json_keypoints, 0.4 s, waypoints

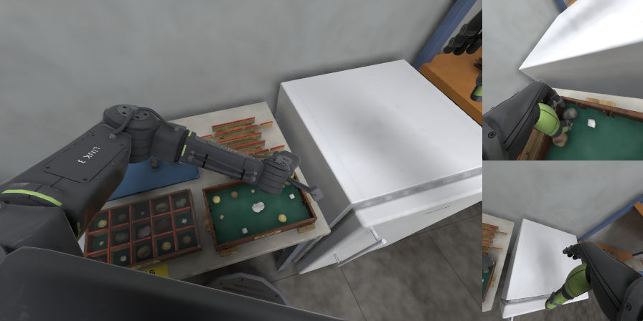R 471 -260 442, 0 0 -100, 100 0 0, 96, tips 15 -12 123, 21 106 124, 4 106 125, -13 107 122, -28 104 102. L 467 -51 37, 10 -3 -99, -95 30 -10, 17, tips 16 -23 124, 15 -66 126, 6 -44 70, -10 -41 62, -21 -39 57. Base. Head 12 56. Camera 93 12 659, 54 11 -83, 20 -98 0
{"right": {"points": [471.5, -260.6, 562.4, 413.3, -260.3, 442.6, 529.3, -260.4, 442.3], "thumb": [14.9, -12.0, 123.1], "index": [21.1, 105.6, 124.2], "middle": [3.9, 106.3, 125.3], "ring": [-12.6, 106.7, 121.6], "little": [-28.2, 104.4, 102.2]}, "left": {"points": [455.3, -47.5, 156.4, 449.8, -45.6, 35.1, 484.5, -56.5, 38.9], "thumb": [15.8, -23.1, 124.2], "index": [15.1, -65.7, 125.9], "middle": [6.4, -43.6, 70.2], "ring": [-9.5, -41.0, 62.4], "little": [-21.5, -39.2, 57.0]}, "base": [0.0, 0.0, 0.000], "head": [0.204, 0.980]}

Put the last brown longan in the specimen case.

{"right": {"points": [471.5, -260.2, 562.5, 413.2, -260.2, 442.6, 529.2, -260.2, 442.4]}, "left": {"points": [455.2, -47.6, 177.0, 451.0, -46.0, 55.8, 483.2, -56.1, 59.4], "thumb": [14.8, -26.5, 124.4], "index": [15.3, -67.2, 124.8], "middle": [6.5, -43.6, 73.7], "ring": [-9.5, -40.9, 65.9], "little": [-21.4, -39.1, 59.0]}, "base": [0.1, 0.2, -0.001]}
